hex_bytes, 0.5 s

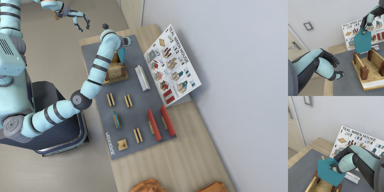R -48 776 621, -25 87 42, 94 12 32, 4, tips 13 30 104, 17 46 106, 3 47 105. L -265 781 714, 27 89 -37, -80 0 -59, 23, tips 13 -21 104, 17 -57 106, 3 -57 105. Base. Camera 1044, 8 92 38, 100 -9 0

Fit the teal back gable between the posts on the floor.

7A773080D6E9866744FFF800800800800800800800800800805801802800800800B89800800800800800800800800800800800800
